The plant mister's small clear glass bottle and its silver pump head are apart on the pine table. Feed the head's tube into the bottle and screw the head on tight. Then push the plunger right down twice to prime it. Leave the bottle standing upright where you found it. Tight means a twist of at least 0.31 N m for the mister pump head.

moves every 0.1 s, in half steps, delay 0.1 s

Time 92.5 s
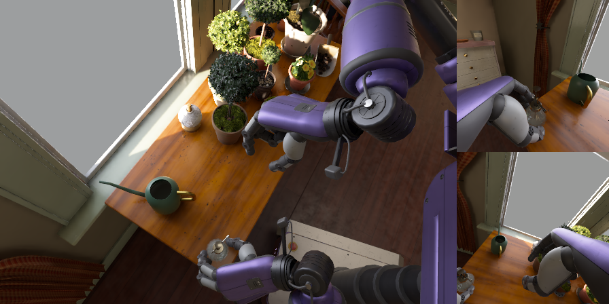C565 R534687335486598486428500569025t526546717i537621720m501574627r480570616l461568605e602610436 L505758282468582548583500555063t526462717i542372719m510373719r483429605l463429595e590767170

L500488502500502500500i498516497r500499496l500499496
L497470505
L494446511500504500500r500498497l500499497
L492424517500506500500e447484550
L490408520500508500500r499497498l500499499e434476562
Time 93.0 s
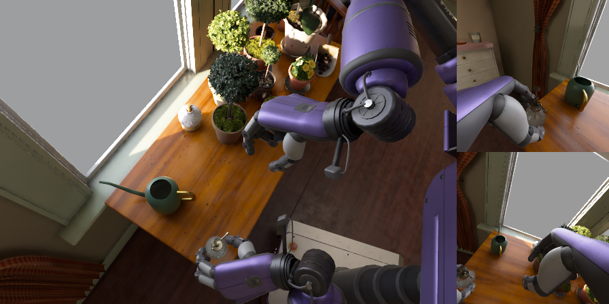C565 R534687335486598486428500569025t526546717i537621720m501574627r480570616l461568605e602610436 L504751284470582549585500553063t526462717i542373719m511373719r483428599l462427590e587766174

L485398521498510500500e430470571
L484398527500510500500e428466573
L483402531500512500500e430462569
L477416540500516500500e437462558
L471430551502522502500e444464543
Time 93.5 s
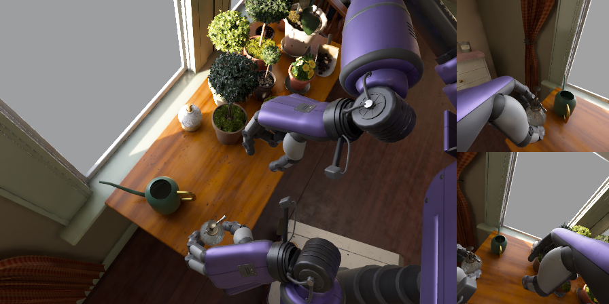C565 R534687335486598486428499569025t526546717i537621720m501574627r480570616l461568605e602610436 L500725291476582551590499544063t526462717i542373719m511373719r482426598l461427589e570758192

L464452564502526502500e453470529
L459468577504530503500e461474518
L454478584504534503500e444466494
L453482588505536505500e410450461
L451484586505534505500e390432440
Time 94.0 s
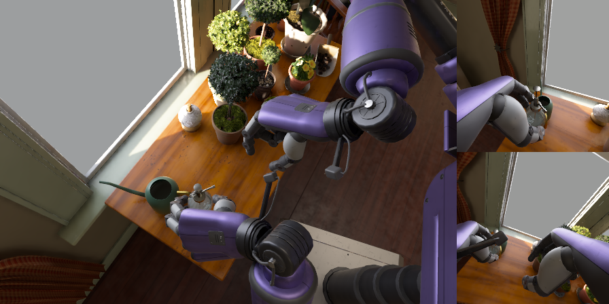C565 R534687336486598486428499569025t526546717i537621720m501574627r480570616l461568605e602610436 L490715313492583555599498516063t526462717i542373719m511373719r482426598l461427589e554747202

L450490584505534503500e389422436
L446492585508532502500e398414440
L442500582508530502500e407410448
L438504581510528502500e431422469
L437508579510526502500e465450503
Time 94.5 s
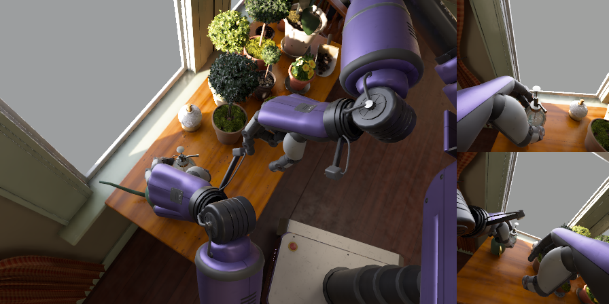C565 R534687335486598487428499569025t526546717i537621720m501574627r480570616l461568605e602610436 L476715338511584553599498483063t526462717i542373719m511373719r482426598l461427589e523721191

L434508580510524502500e486468530
L436510583509524504500e492470547
L436514581509520504500e494470556
L437516579509518506500e501468566
L442528572509514506500e506472567
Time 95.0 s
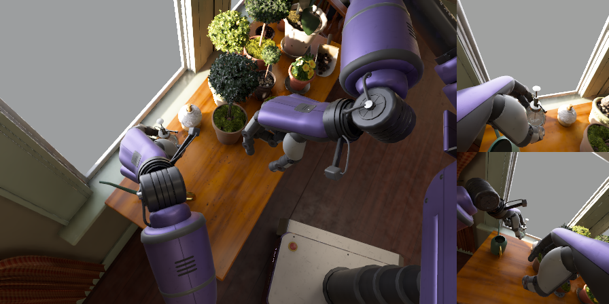C565 R534687335486598487428499569025t526546717i537621720m501574627r480570616l461568605e602610436 L460719361529583548589495454063t526462717i542373719m511373719r482426598l461427589e514704202

L452542562509510508500e516482563
L463566548509504508500e513490544
L474584535509500508500e504488521
L479594522507496508500e498486512
L482598517505496507500e502486519
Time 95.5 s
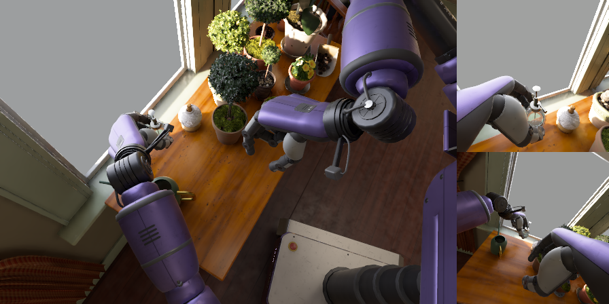C565 R534687335486598487428499569025t526546717i537621720m501574627r480570616l461568605e602610436 L451735376537582544579496439063t526462717i542373719m511373719r482426598l461427589e514692218

L485588511505498505500e508488530
L488572508e513488535
L489552502503494507500e511490533
L496534497e512496529
L499522494e511502527
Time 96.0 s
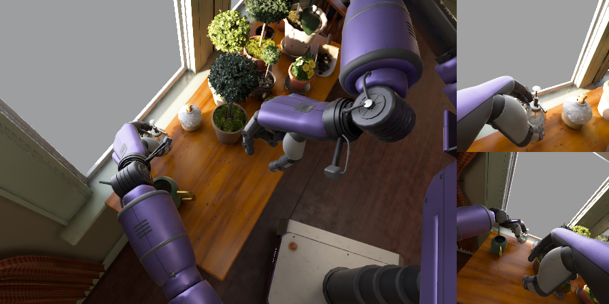C565 R533687335486598486428499569025t526546717i537621720m501574627r480570616l461568605e602610436 L447754380538581544578498437063t526462717i542373719m511373719r482426598l461427589e515687223

L501512494500496502500e512496529
L501506494e514492532
L503496496
hold
hold
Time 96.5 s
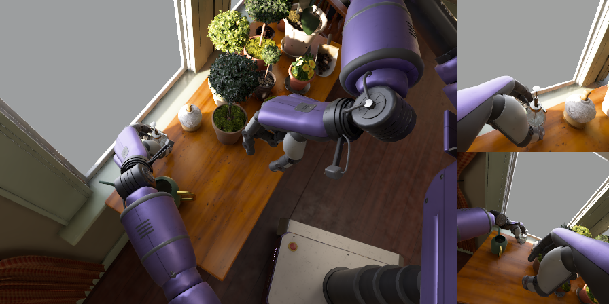C565 R534687335486598486428500569025t526546717i537621720m501574627r480570616l461568605e602610436 L447758380536582545579499438063t526462717i542373719m511373719r482426598l461427589e514687222

hold
hold
hold
hold
hold
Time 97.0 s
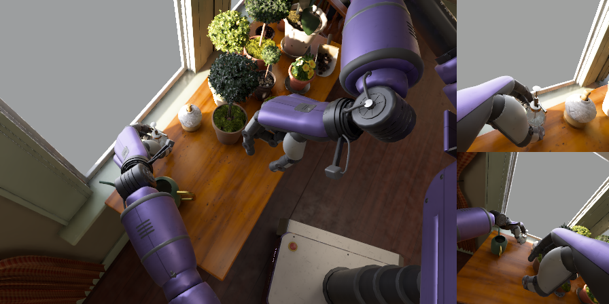C565 R534687335486598486428500569025t526546717i537621720m501574627r480570616l461568605e602610436 L447758380536582545579500438063t526462717i542373719m511373719r482426598l461427589e514687222

hold
hold
hold
hold
hold
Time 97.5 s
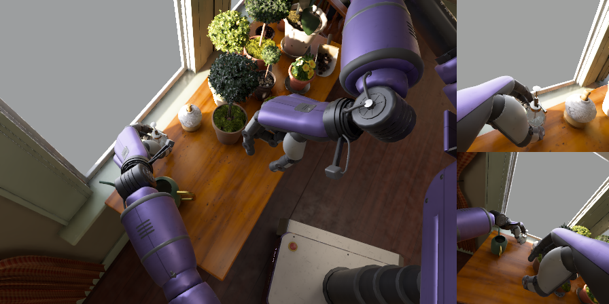C565 R534687335486598486428500569025t526546717i537621720m501574627r480570616l461568605e602610436 L447758380536582545579500438063t526462717i542373719m511373719r482426598l461427589e514687222

hold
hold
hold
hold
L505494497
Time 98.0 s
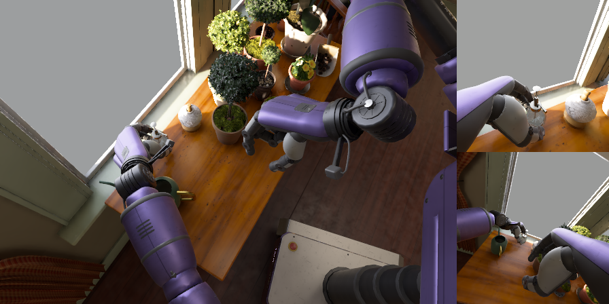C565 R534687335486598486428500569025t526546717i537621720m501574627r480570616l461568605e602610436 L447758380536582545579500438063t526462717i542373719m511373719r482426598l461427589e514687222

hold
hold
L503494496
Lt502472494i498515498m500514497r500499500
Lt501488498i498503500m500502499r500501503l501501503
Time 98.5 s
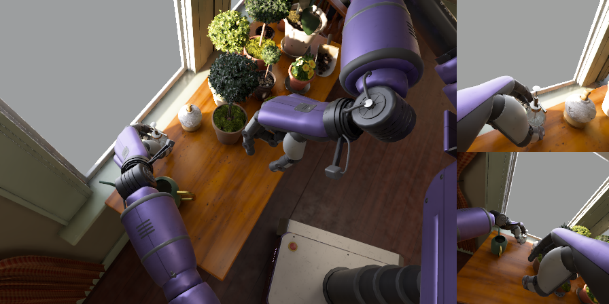C565 R534687335486598486428500569025t526546717i537621720m501574627r480570616l461568605e602610436 L447758380536582545579499438063t526462717i542373719m511373719r482425598l461427589e514687222

Lt500512500i499486500m500485500r500502506l502504509
Lt500525500i499480500m500477500r500502511l501503508
Lt500528500i500478499m500477500r500502508
Lt500517500i500487500m500489500r500501504l500500503
Lt500505500i500495500r500500504l501500503
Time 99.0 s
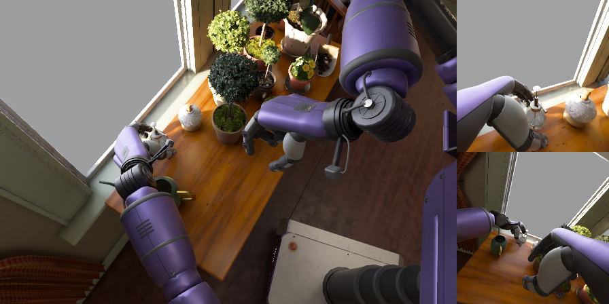C565 R534687335486598486428500569025t526546717i537621720m501574627r480570616l461568605e602610436 L447758380536582545579499438111t526487717i541350719m511349719r483428609l462430598e514687222

Lr500500504l501500503
Lt500499500i500501500l501500503
Lr500501503l501500503
Ll501501502
Lr500501502l501501502
